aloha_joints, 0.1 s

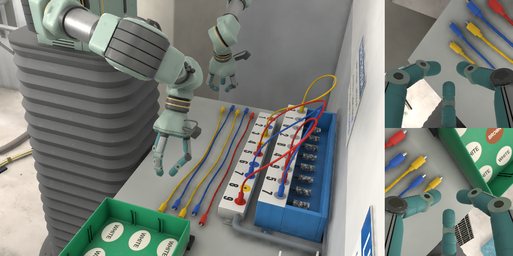R joints 96 32 -127 126 -136 105 38, 363 -258 122, -2 -45 -89, -91 -37 21, 24, tips 0 -20 147, 17 10 147, -17 10 147. L joints 96 35 -126 125 -134 104 40, 364 266 124, -6 42 -90, 94 -28 -19, 24, tips 0 20 147, 18 -10 147, -17 -10 146. Torso joints 462. Base. Camera 675 -996 730, -27 81 -52, 94 33 4
[1.670, 0.609, -2.196, 2.179, -2.344, 1.811, 0.703, 0.17, 0.000, 0.020, 0.147, 0.018, -0.010, 0.147, -0.017, -0.010, 0.146, 1.667, 0.561, -2.212, 2.193, -2.375, 1.825, 0.664, 0.17, 0.000, -0.020, 0.147, 0.017, 0.010, 0.147, -0.017, 0.010, 0.147, 0.462, 0.000, 0.000, 0.000]

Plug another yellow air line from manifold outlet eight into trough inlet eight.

[1.595, 0.632, -2.304, 2.173, -2.467, 1.761, 0.674, 0.17, 0.000, 0.020, 0.147, 0.018, -0.011, 0.147, -0.018, -0.011, 0.146, 1.579, 0.544, -2.289, 2.189, -2.490, 1.790, 0.688, 0.17, 0.000, -0.021, 0.146, 0.017, 0.010, 0.147, -0.017, 0.011, 0.146, 0.462, 0.000, 0.000, 0.000]
